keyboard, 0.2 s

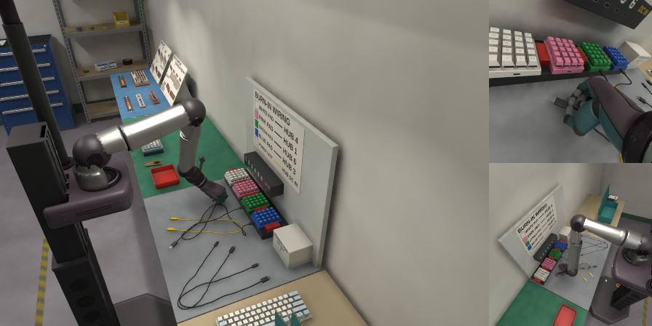R -138 1025 1281, 8 97 23, 95 -1 -30, 0, tips 18 36 107, 19 51 108, 7 43 71, -10 40 63, -22 40 57. Base. Camera 1838, -1 54 84, 100 2 0

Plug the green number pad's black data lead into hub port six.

> r13
